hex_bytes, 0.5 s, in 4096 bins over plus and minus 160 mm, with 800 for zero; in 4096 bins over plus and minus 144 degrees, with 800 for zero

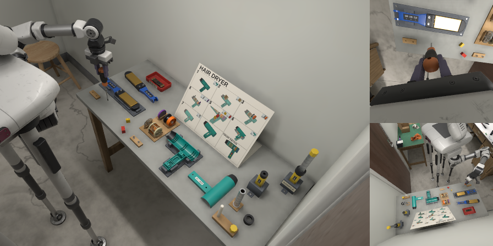R -329 809 998, 0 100 0, 91 0 -41, 31. Base. Camera 1021, 5 75 66, 100 -7 0

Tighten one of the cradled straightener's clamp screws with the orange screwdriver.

B7287865E7FE800606CE4800800800
